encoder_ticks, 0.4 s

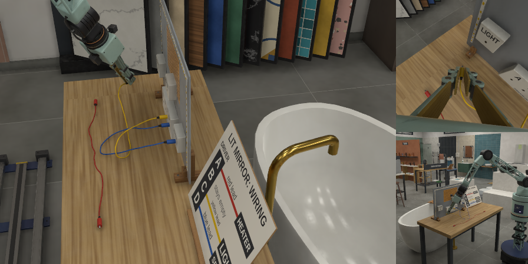R joints 33 55 94 105 -9 91, 835 -597 915, 31 -40 -86, -78 -62 1, 12. Torso joints 221. Camera -876 -523 1951, 78 -16 -61, -19 -98 1
2429,2672,3115,3240,1940,3078,12,221

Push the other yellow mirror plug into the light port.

2383,2687,3054,3326,1775,3195,0,221
